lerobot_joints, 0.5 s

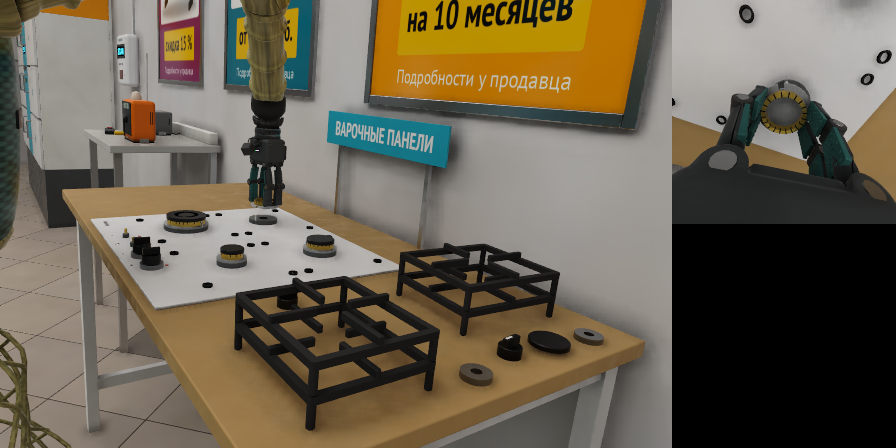R joints 116 -14 46 80 -47 -52 53, 701 288 73, 0 0 -100, -26 97 0, 53. Torso joints 657. Base. Camera 283 -965 344, 43 87 -24, 90 -43 7
{"j1.pos": 115.8, "j2.pos": -14.1, "j3.pos": 46.4, "j4.pos": 79.8, "j5.pos": -47.1, "j6.pos": -52.3, "j7.pos": 53.1, "grip.pos": 47, "t1.pos": 656.7, "forward.pos": 0.0, "left.pos": 0.0, "turn_left.pos": 0.0}

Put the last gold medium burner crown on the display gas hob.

{"j1.pos": 114.7, "j2.pos": -15.5, "j3.pos": 45.9, "j4.pos": 78.2, "j5.pos": -47.0, "j6.pos": -51.9, "j7.pos": 53.1, "grip.pos": 38, "t1.pos": 656.8, "forward.pos": 0.0, "left.pos": 0.0, "turn_left.pos": 0.0}
